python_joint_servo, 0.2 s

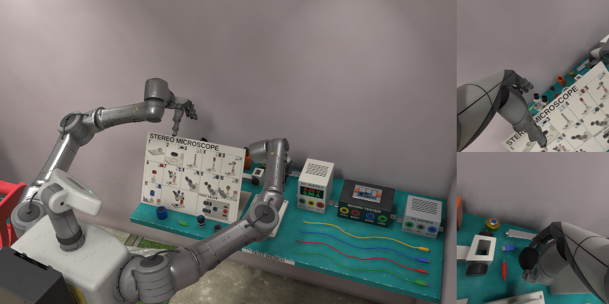R joints 72 38 -45 49 -138 72 -136, 856 -265 72, 0 0 -100, 93 -38 0, 51, tips 13 18 134, 26 85 136, 6 86 135, -11 46 60. L joints 94 42 -56 98 67 -98 71, 697 48 350, 0 0 -100, -100 0 0, 104, tips 9 10 133, 25 -112 135, 7 -113 135, -11 -113 131. Torso joints 597. Base. Camera -465 -843 1362, 67 41 -62, 48 -88 -7
right.servo_j([1.249, 0.664, -0.787, 0.858, -2.403, 1.252, -2.382])
right.gripper.move(0.051)
right.move_thumb(0.013, 0.018, 0.134)
right.move_index(0.026, 0.085, 0.136)
right.move_middle(0.006, 0.086, 0.135)
right.move_ring(-0.011, 0.046, 0.060)
left.servo_j([1.645, 0.730, -0.981, 1.704, 1.177, -1.704, 1.237])
left.gripper.move(0.104)
left.move_thumb(0.009, 0.010, 0.133)
left.move_index(0.025, -0.112, 0.135)
left.move_middle(0.007, -0.113, 0.135)
left.move_ring(-0.011, -0.113, 0.131)
torso.move(0.597)
base.move(0.000, 0.000, 0.000)

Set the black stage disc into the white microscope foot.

right.servo_j([1.294, 0.715, -0.781, 0.916, -2.346, 1.314, -2.425])
right.gripper.move(0.037)
right.move_thumb(0.014, 0.035, 0.131)
right.move_index(0.025, 0.079, 0.135)
right.move_middle(0.006, 0.077, 0.133)
